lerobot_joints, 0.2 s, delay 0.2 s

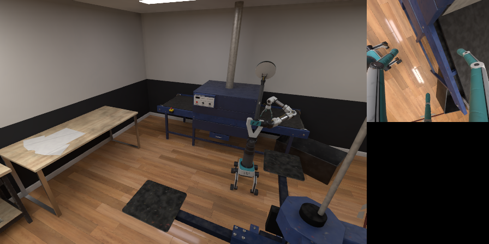R joints 123 57 -81 110 -81 104 -64, 499 -220 1094, 30 -2 -95, 44 -89 15, 175, tips 0 -97 199, 83 48 200, -84 48 200. Torso joints 247. Base. Camera -2419 384 2251, 86 24 -44, 27 -96 0
{"j1.pos": 123.3, "j2.pos": 57.4, "j3.pos": -81.0, "j4.pos": 110.3, "j5.pos": -81.0, "j6.pos": 104.3, "j7.pos": -63.6, "grip.pos": 100, "thumb_x.pos": 0.0, "thumb_y.pos": -96.6, "thumb_z.pos": 199.4, "index_x.pos": 83.0, "index_y.pos": 47.8, "index_z.pos": 199.5, "middle_x.pos": -83.5, "middle_y.pos": 48.3, "middle_z.pos": 199.8, "t1.pos": 247.2, "forward.pos": 0.0, "left.pos": 0.0, "turn_left.pos": 0.0}

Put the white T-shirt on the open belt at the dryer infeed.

{"j1.pos": 123.2, "j2.pos": 57.6, "j3.pos": -81.0, "j4.pos": 110.2, "j5.pos": -81.0, "j6.pos": 104.2, "j7.pos": -63.8, "grip.pos": 100, "thumb_x.pos": 0.0, "thumb_y.pos": -96.8, "thumb_z.pos": 199.3, "index_x.pos": 83.2, "index_y.pos": 48.0, "index_z.pos": 199.4, "middle_x.pos": -83.2, "middle_y.pos": 47.9, "middle_z.pos": 199.8, "t1.pos": 247.2, "forward.pos": -44.3, "left.pos": 98.7, "turn_left.pos": 1.3}
